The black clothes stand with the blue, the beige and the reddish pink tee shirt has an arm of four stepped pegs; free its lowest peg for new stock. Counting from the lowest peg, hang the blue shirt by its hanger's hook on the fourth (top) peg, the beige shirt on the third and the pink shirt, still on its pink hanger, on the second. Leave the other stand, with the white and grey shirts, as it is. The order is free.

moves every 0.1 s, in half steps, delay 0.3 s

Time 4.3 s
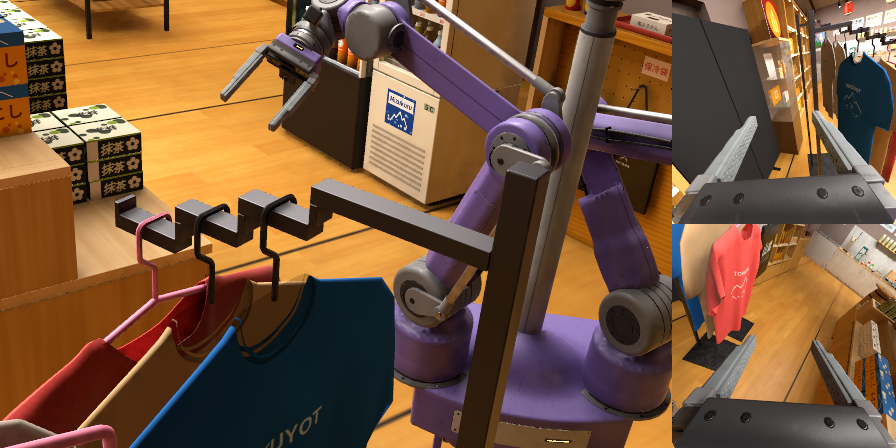C528 R474618570449549429414468539080e578614545 L635614466446506416416509554080e612625604

L501502506
hold
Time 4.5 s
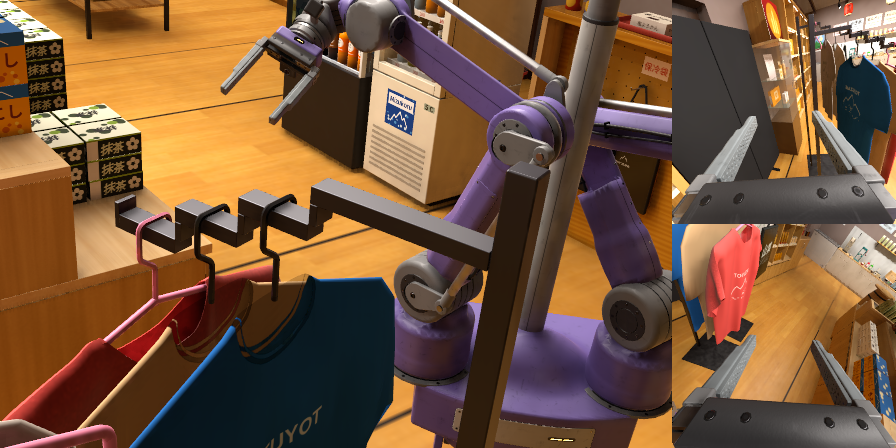C528 R474615570449549429414467539080e578609543 L635612466446506416416508554080e611623603

hold
R487486468497496498460
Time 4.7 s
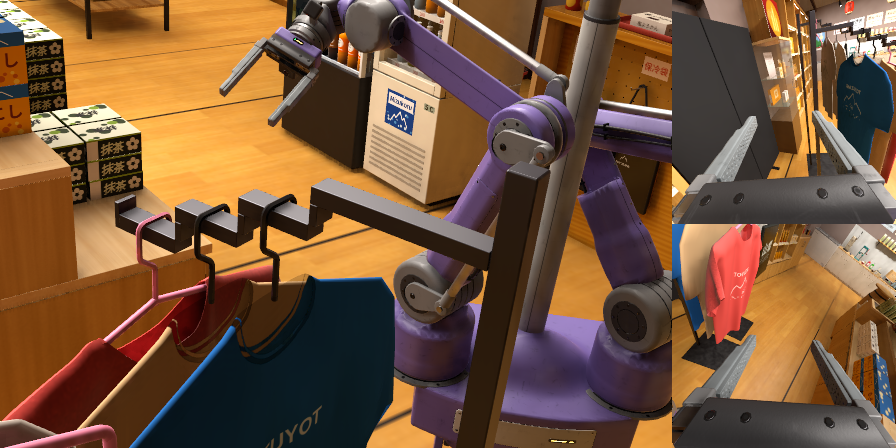C528 R474616570449550430414467539080e578608543 L635613465446507416416507554080e610623603

R477474443493492496460
R468464430490490496460
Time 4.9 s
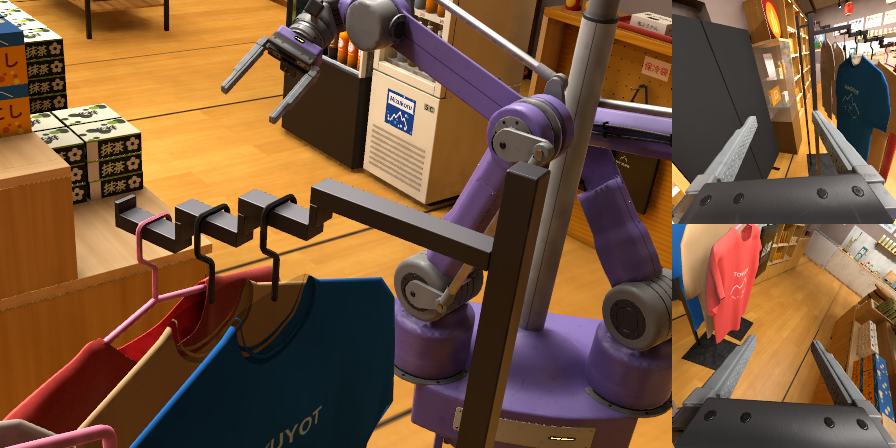C528 R474616571449549430414467539080e578609543 L635613467446507416416508554080e610623603

R463456420486488496460
R463454408484486495500
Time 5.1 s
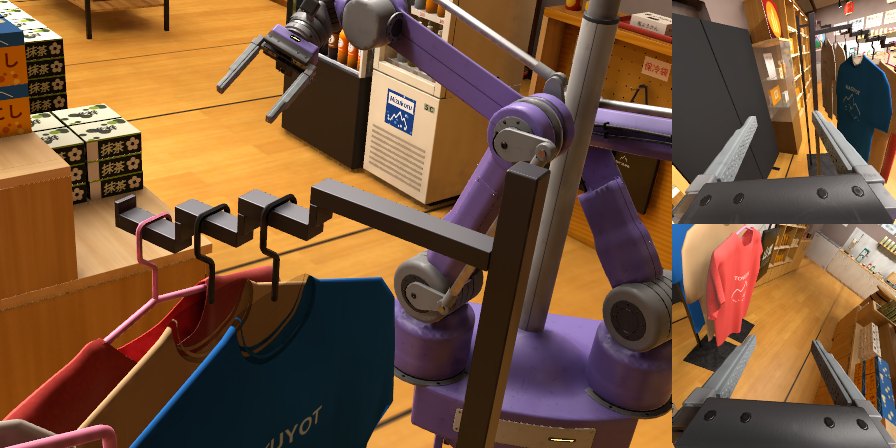C528 R472613564452549427412469537076e579608546 L635613465446507416416508554080e610623603

R465456402486488496500
R468458400486490496500
